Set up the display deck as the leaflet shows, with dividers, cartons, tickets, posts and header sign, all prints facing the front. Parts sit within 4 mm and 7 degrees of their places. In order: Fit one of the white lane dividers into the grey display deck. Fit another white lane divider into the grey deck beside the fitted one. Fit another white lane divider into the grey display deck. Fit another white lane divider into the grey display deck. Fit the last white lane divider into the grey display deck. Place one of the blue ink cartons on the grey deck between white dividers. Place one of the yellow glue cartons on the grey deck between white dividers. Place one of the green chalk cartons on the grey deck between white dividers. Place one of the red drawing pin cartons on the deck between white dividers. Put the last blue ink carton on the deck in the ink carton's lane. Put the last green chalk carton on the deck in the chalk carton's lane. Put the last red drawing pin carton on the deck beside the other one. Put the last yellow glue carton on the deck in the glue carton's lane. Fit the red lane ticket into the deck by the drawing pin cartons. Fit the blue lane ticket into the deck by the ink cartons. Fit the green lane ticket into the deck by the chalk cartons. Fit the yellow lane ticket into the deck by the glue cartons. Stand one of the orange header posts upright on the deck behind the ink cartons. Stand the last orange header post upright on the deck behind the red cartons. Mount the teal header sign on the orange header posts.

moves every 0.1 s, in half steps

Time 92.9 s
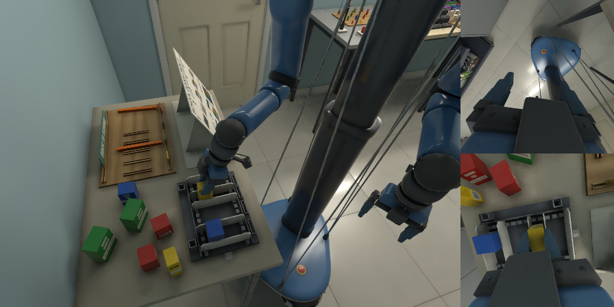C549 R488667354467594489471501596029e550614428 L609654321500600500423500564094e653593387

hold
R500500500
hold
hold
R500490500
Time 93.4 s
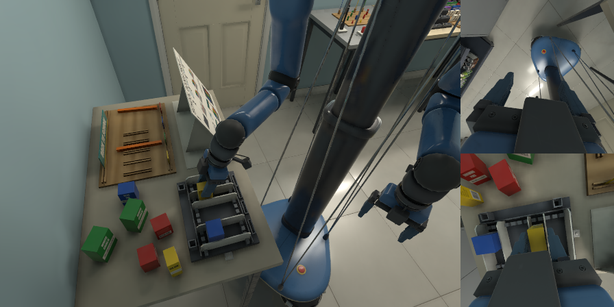C549 R488667354467594489471501596041e550614428 L609654321500600500423500564094e653593387

R500480500
R500476500
R500474500
R500476500
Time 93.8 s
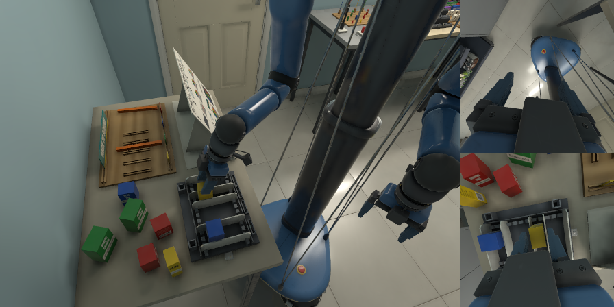C549 R488662354467594489471501596041e550614427 L609654321500600500423500564094e653593387

R500478500
R496482498
R490486492502498499514
R481490486503494498500
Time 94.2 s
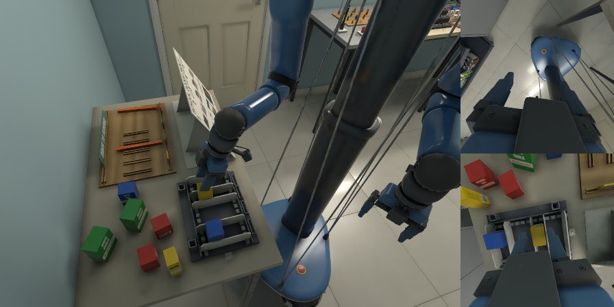C549 R487658353467594489470500595041e550614426 L609654321500600500423500564094e653593387

R471492479504490495500
R449494465509482492500
R426496449512474489500
R410498443513466487500
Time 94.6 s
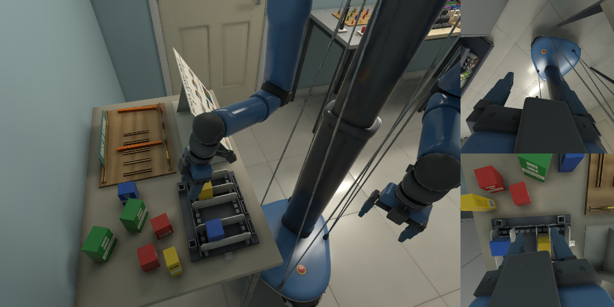C549 R476657346474596491457497590055e541618411 L609654321500600500423500564094e653593387

R403500443514458485500
R398502446514450485500
R397502452513444487500
R398504453508440490500
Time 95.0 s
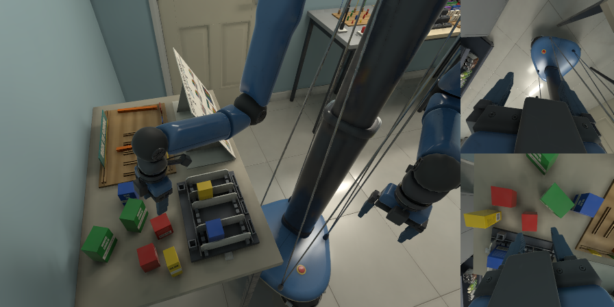C549 R453657333489599495427495568055e519615389 L608654321500600500423500564094e653593387

R397506452502442492500
R399506448497448495500
R404506444492454498500
R415506447489464502500
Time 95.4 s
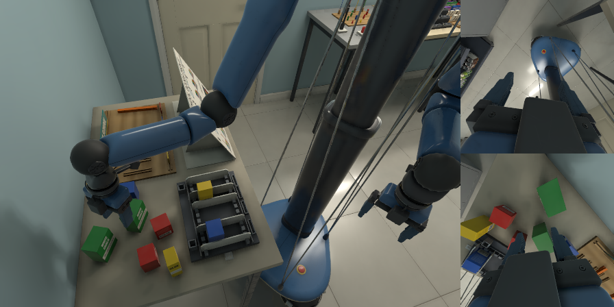C549 R431659322497599490406500533055e497604375 L608654321500600500423500564094e653593387

R432506454489474502500
R453506467492482503500
R471506479495488503500
R483508485495494503500
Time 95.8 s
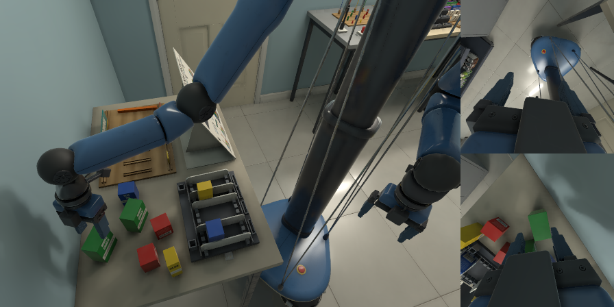C549 R419660314498599484402501518055e486595369 L608654321500600500423500564094e653593387

R489512491497496502500
R494516495
R499518498
R500514500
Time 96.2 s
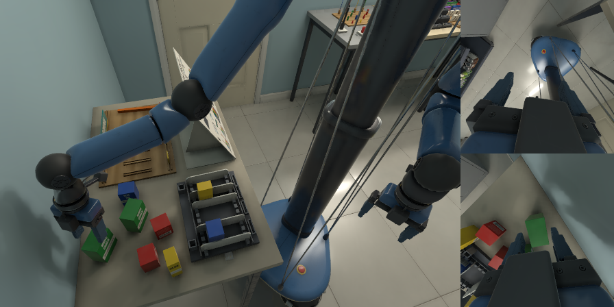C549 R418664313497598483401500516055e484593368 L609654321500600500423500564094e653593387

hold
hold
hold
hold
hold
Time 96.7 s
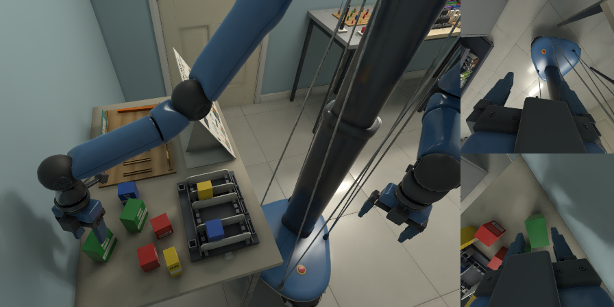C549 R418664313497598483401500516055e484593368 L609654321500600500423500564094e653593387

R500520500500498500500
R502540499500496500500
R502540499500496500500
R500530500500498500497
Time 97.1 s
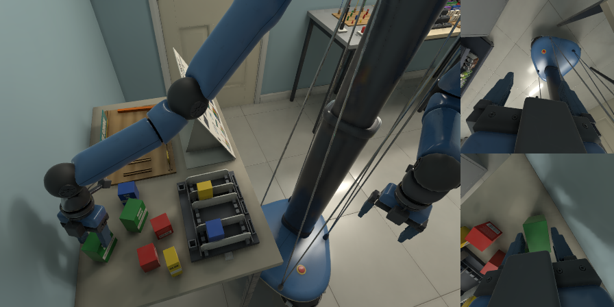C549 R418672312498598483401500514055e482590367 L608654321500600500423500564094e653593387

R500516500
R500504500
hold
R501500502500500500497
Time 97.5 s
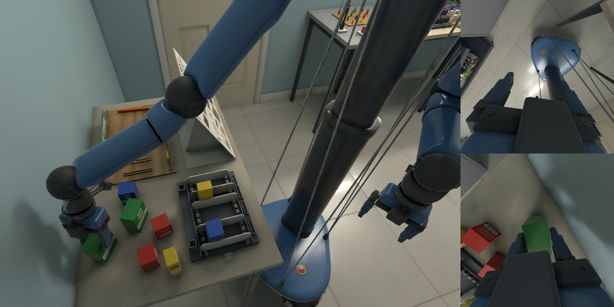C549 R418673312498598483401500514049e481589366 L609654321500600500423500564094e653593387

hold
R500500500500500500497
hold
R500500500500500500497
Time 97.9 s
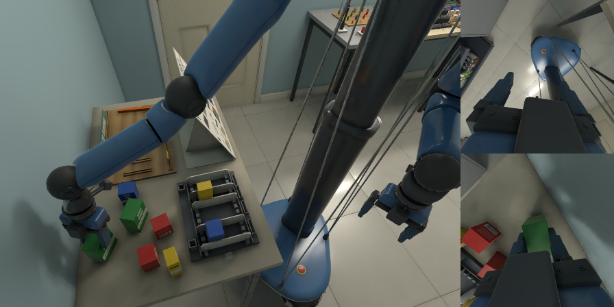C549 R418673313498598483401500514044e481589366 L608654321500600500423500564094e653593387

hold
R500500500500500500497
hold
R500498500
R502490499
R504478499500498500500
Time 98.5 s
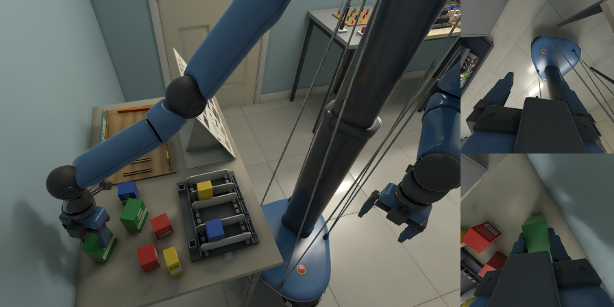C549 R418673312498598483401500514044e481590366 L608654321500600500423500564094e653594387

R516470499500496500500
R529462497500496500500
R552448494502492499500
R570436493502488496500
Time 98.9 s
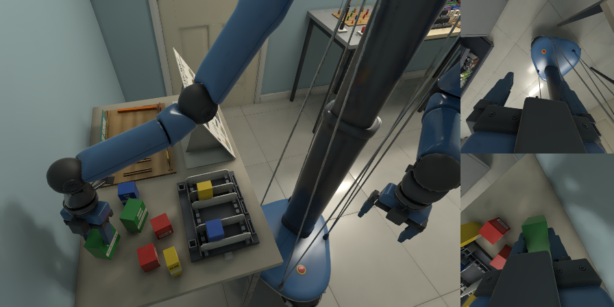C549 R424664312499599483400500510044e489597369 L608654321500600500423500564094e653594387

R585434497502486496500
R596436502502486499500
R605448515503486501500
R611460528503484501500
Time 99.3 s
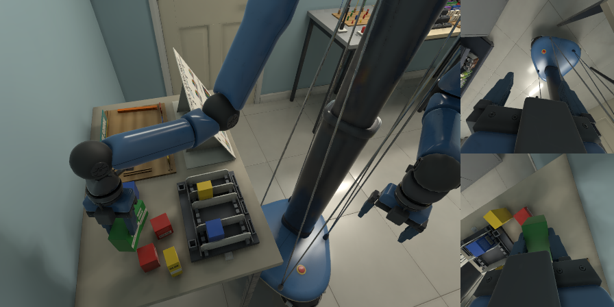C549 R445650313501599485400501499044e503607375 L608654321500600500423500564094e653594387

R610470541497480499500
R607476550494476499500
R606482556493474500500
R602490561492474498500
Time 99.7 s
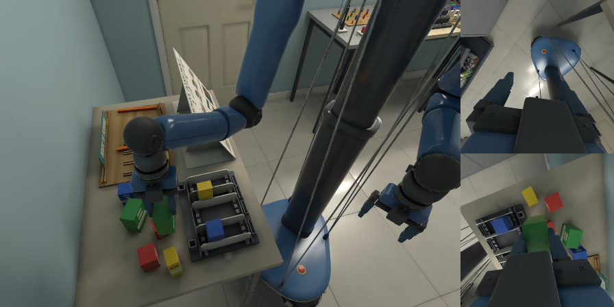C549 R469645324503598482402499482044e520615388 L609654321500600500423500564094e653594387

R599506563496480498500
R592522561502486499500
R573530547503492501500
R550532534504496499500
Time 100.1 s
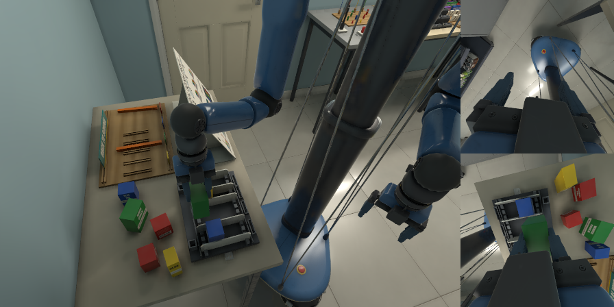C549 R489648336505598481404499471044e535618404 L609654321500600500423500564094e653594387

R529534521
R517532510
R508530504
R502526503
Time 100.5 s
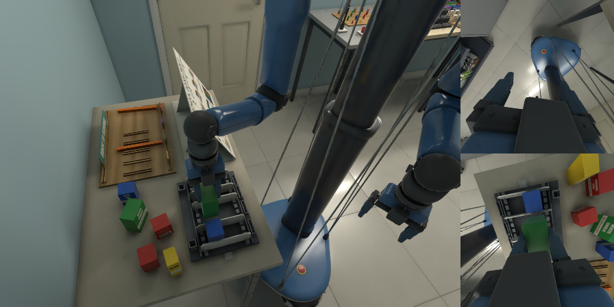C549 R493655340505598483404500471044e540618409 L608654321500600500423500564094e653593387

R500516500
hold
hold
hold
hold
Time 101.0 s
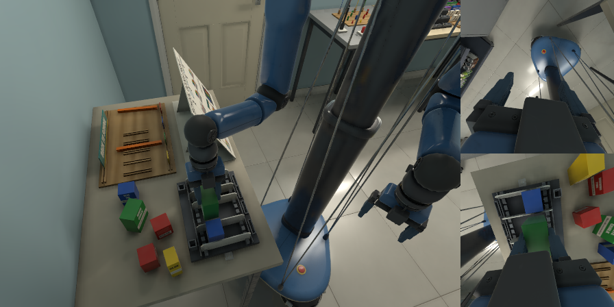C549 R493658340505598483404500471044e540618410 L609654321500600500423500564094e653593387

R500506500
R502516499
R502524499
R500530500
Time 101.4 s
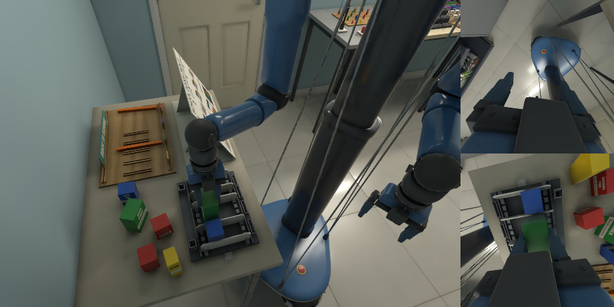C549 R493661339505598483404500471044e540618410 L608654321500600500423500564094e653593387

R500536500
R501536502
R501530502
R500522500498500501511
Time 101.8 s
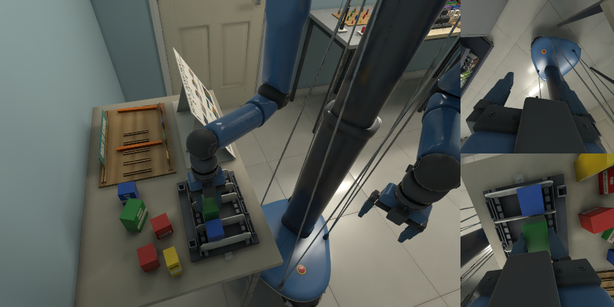C549 R493669339506598483404500471044e541618411 L608654321500600500423500564094e653593387

R500510500
R500502500
hold
hold
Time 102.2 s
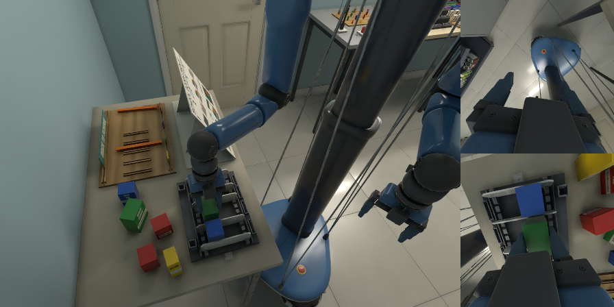C549 R493670339505598482404500471054e541618411 L609654321500600500423500564094e653593387

hold
R500500500
hold
hold
R500486500
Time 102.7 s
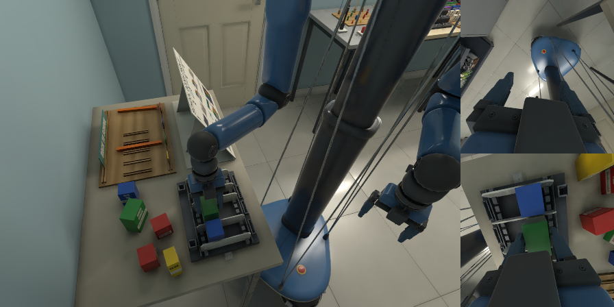C549 R493670339505598482404500471055e541618411 L609654321500600500423500564094e653593387

R500472500
R500466500
R500464500
R500470500502504499500
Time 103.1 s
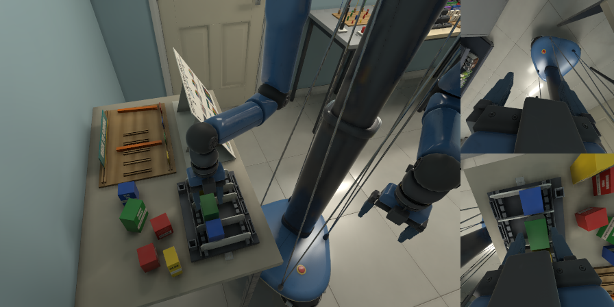C549 R493663339505598482404500471055e541618411 L609654321500600500423500564094e653593387

R497478499502508499500
R492486498504516499500
R487490499506524498500
R476492497507540500500
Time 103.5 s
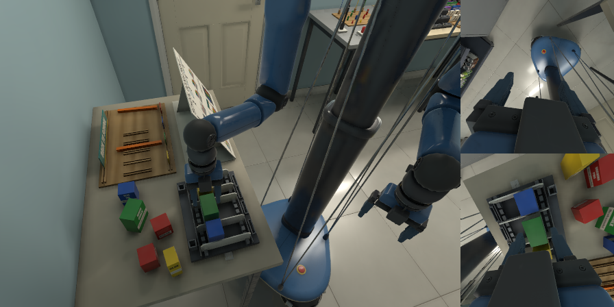C549 R491660339503599485401501487055e539618409 L609654321500600500423500564094e653593387

R458492492510556500500
R432496486512566499500
R409502477512574499500
R402512473509578499500
